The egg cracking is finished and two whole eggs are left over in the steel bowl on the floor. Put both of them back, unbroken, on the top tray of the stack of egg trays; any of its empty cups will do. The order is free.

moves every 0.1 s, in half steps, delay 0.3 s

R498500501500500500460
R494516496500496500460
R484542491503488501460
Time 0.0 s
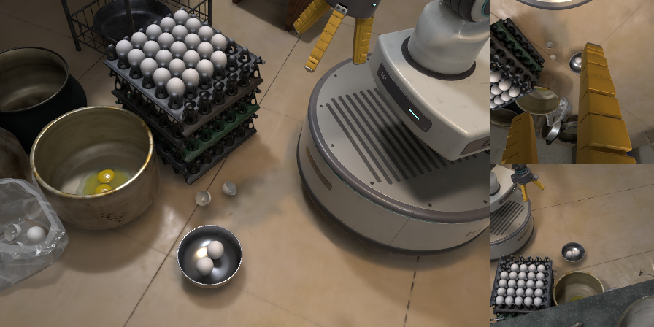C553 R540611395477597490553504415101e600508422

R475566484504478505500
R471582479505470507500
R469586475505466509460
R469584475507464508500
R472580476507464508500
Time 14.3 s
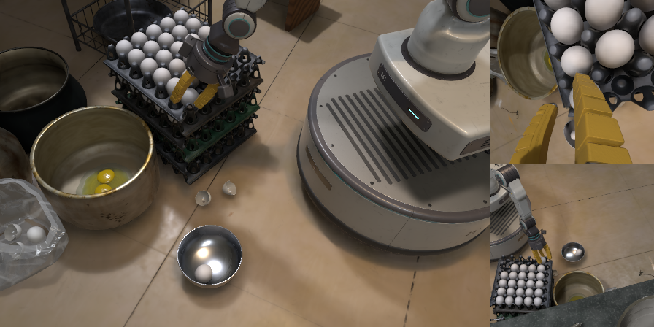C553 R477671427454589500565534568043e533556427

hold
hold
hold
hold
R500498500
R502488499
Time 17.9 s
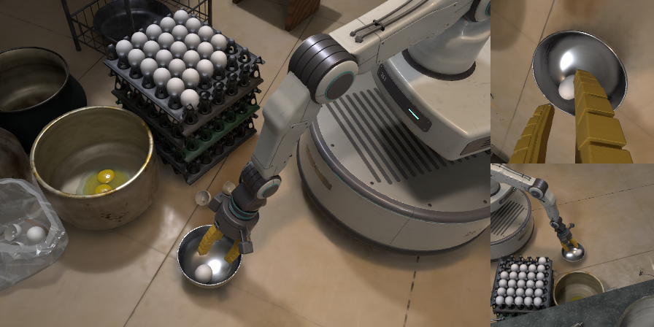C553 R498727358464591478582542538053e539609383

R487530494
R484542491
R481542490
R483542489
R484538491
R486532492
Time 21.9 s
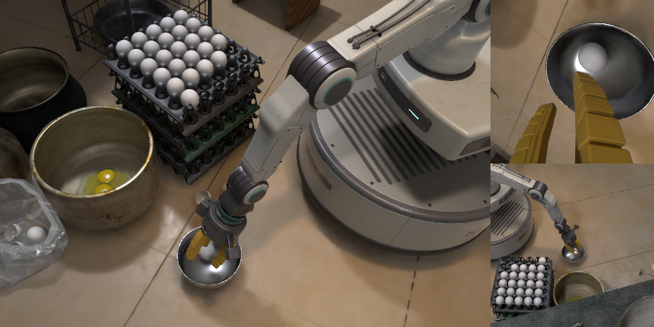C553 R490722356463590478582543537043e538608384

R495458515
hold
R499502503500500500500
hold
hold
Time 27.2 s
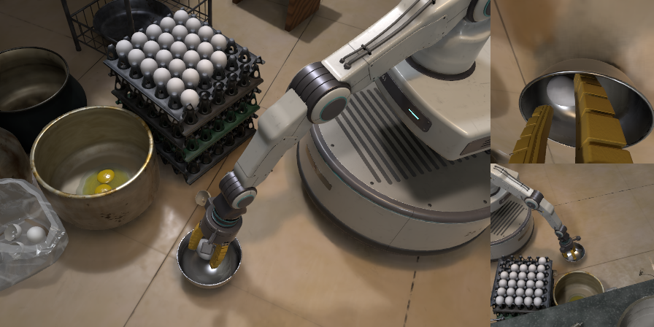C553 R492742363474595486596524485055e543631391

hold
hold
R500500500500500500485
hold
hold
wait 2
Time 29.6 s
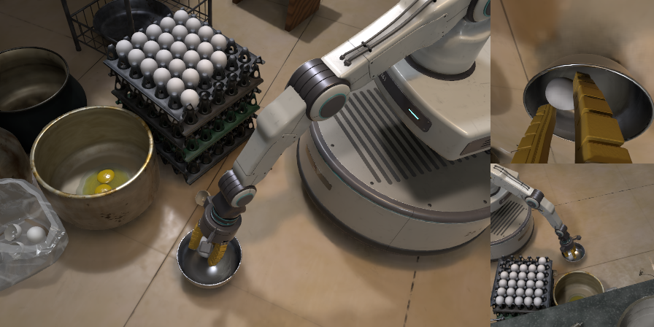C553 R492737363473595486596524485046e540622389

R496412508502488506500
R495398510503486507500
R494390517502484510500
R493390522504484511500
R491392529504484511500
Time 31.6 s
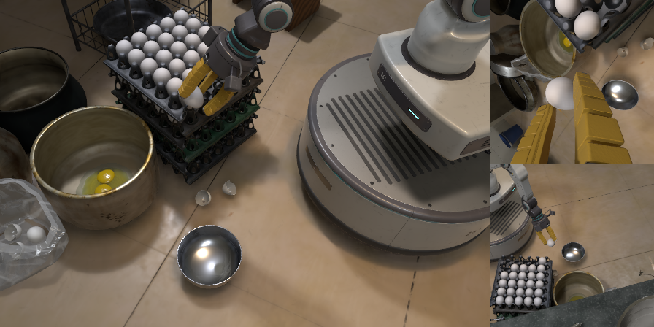C553 R486651413444583494579556526046e545539421

R514530565506506504500
R511524547505506502500
R506514528
hold
R501502502
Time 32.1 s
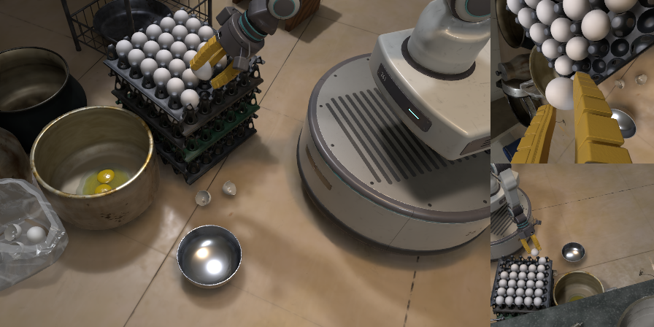C553 R489657434440580504578558525046e541544432

hold
R500502500
R500514500501500502500
R499532498500500504500
R499542498500500506500
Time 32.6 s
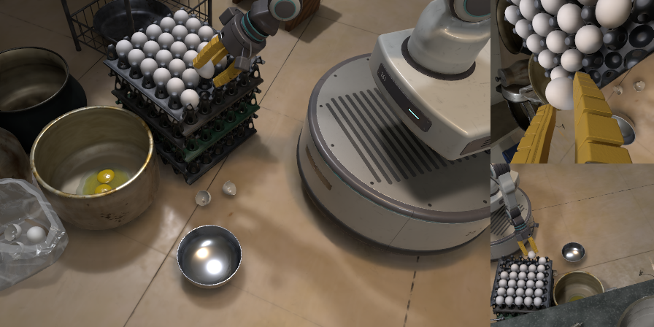C553 R490658436440579505578558525046e540545432

R500544500
R500542500
R500536500501500502500
R502530499
R502524499
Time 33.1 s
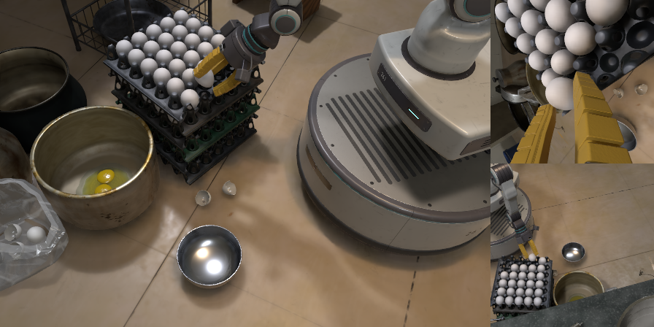C553 R490667436437578505576560525046e534555433

R500518500
R498512501
R500506500
hold
hold
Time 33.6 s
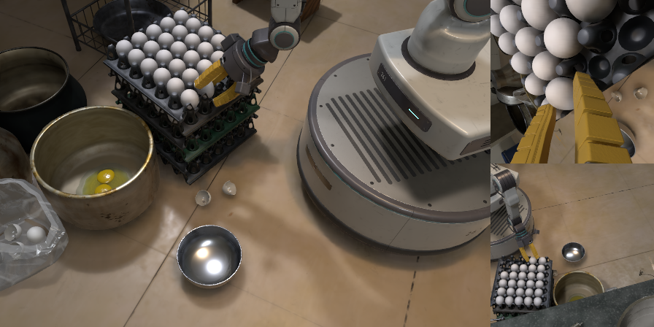C553 R490674436436577505576561525046e532561433

R502502499499500498510
hold
hold
R502502499500500500500
R500500500
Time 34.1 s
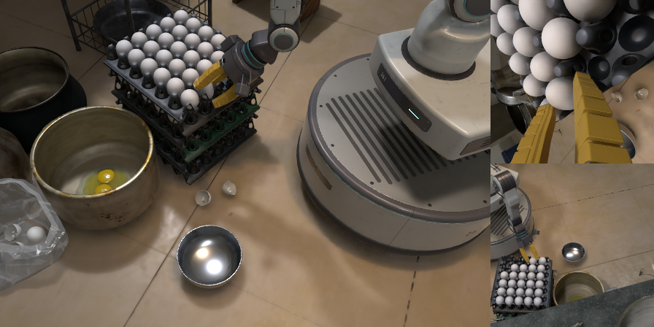C553 R490674436437577505576561525046e532561433

hold
R500490500
R504478500
R506462500
R508450499
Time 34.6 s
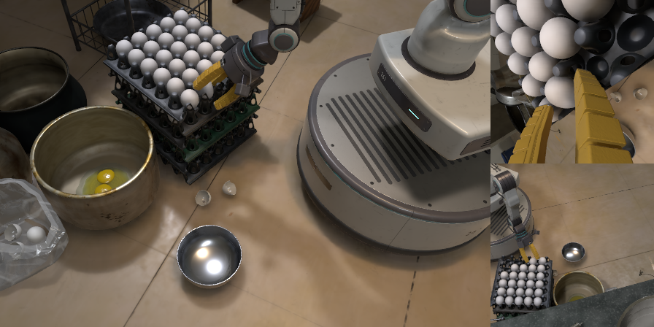C553 R490675436437577505576560525055e532561433

R508448499
R508450499
R506464500
R504484500
R500496500
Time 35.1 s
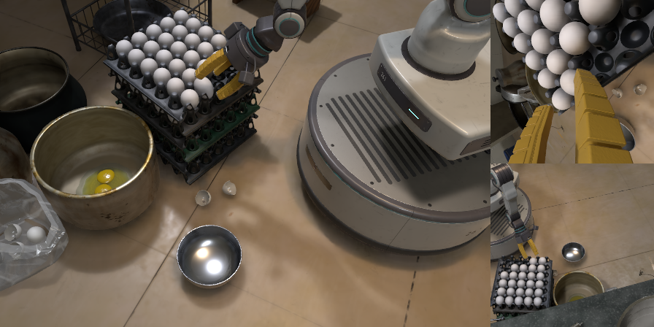C553 R492663436437577505576561525055e537549433

hold
hold
R499484485500496500540
R498466471500492500540
R498452460500490500540
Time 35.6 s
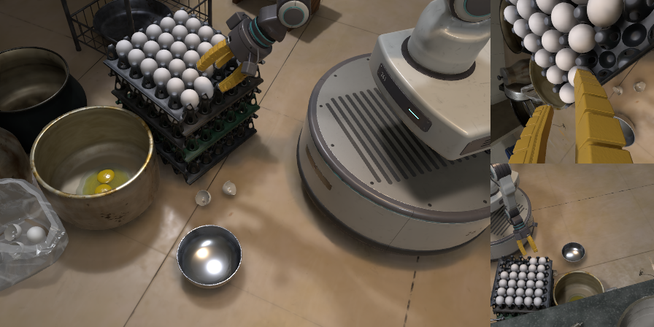C553 R493660436437577505576561525055e539547432

R496448455500490500540
R496450455500490500540
R496456461500490500537
R498466467500492500500
R498474473500494500500
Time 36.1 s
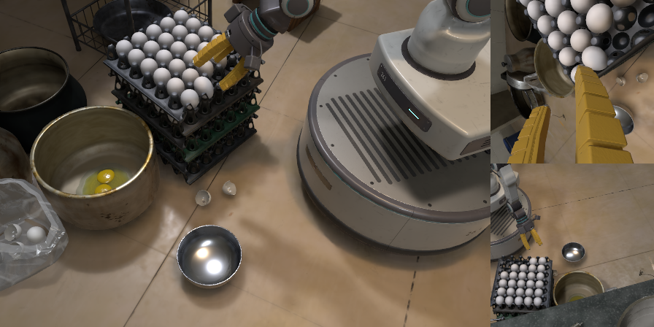C553 R492648426436577500573561531071e546537427

R499486485
R498494494
hold
hold
hold
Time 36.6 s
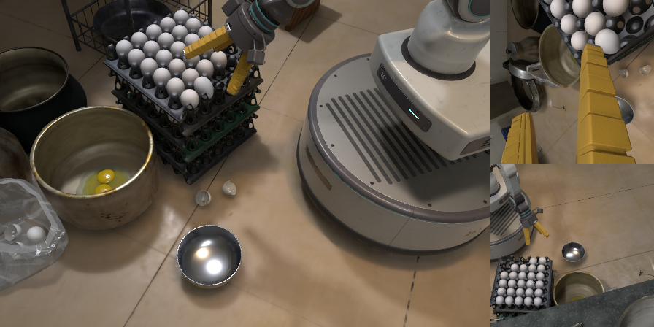C553 R491642421436577497572561534100e550532424

hold
hold
hold
hold
hold
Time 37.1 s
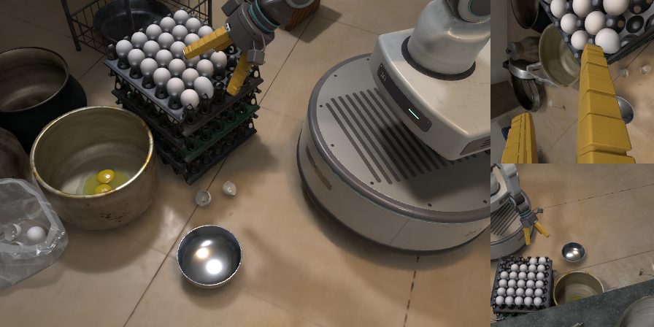C553 R491642421436577497572561534100e550532424

hold
hold
hold
hold
hold
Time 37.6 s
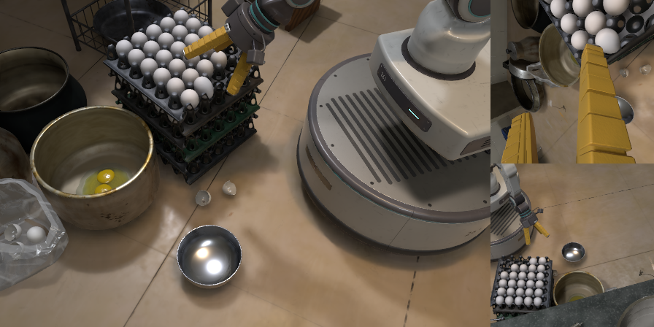C553 R491642421436577497572561534100e550532424

done
